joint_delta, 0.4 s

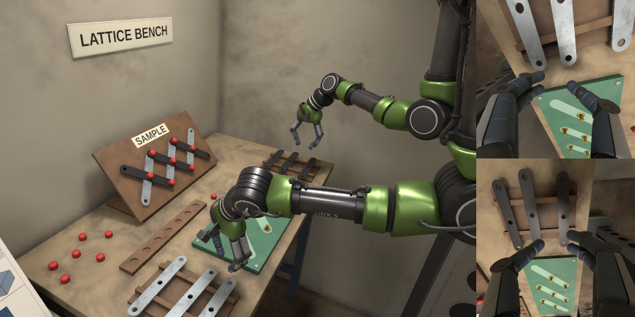R joints 34 -17 111 25 -62 139, 371 -370 119, -1 0 -100, -100 -2 1, 34, tips 0 -26 145, 12 25 146, -12 25 146. L joints 6 -22 104 23 -48 144, 370 217 54, -2 -2 -100, 94 -34 -1, 34, tips 0 26 146, 12 -25 147, -12 -25 146. Torso joints 816. Base. Camera 119 702 613, 39 -79 -47, -88 -46 5

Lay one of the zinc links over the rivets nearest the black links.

R500500500500500500501t500500500i500500500m500500500 L694497499495495489501t500500500i500500500m500500500 B500500500
